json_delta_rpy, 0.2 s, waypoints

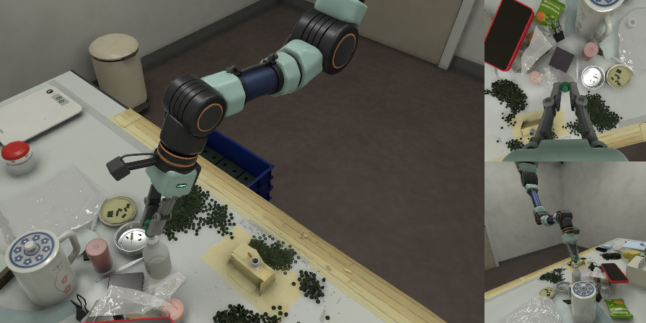R 174 -547 146, 7 -42 -90, -99 -17 0, 15. Base. Camera 647 -597 739, -65 30 -70, 41 91 1

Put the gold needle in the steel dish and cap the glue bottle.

{"arm": {"position": {"x": -0.5, "y": 1.3, "z": -6.0}, "rotation": {"roll": -0.1, "pitch": 0.0, "yaw": 0.0}, "grip": 0.00}, "base": {"forward": 0.1, "left": 0.1, "turn_left": 0.0}}
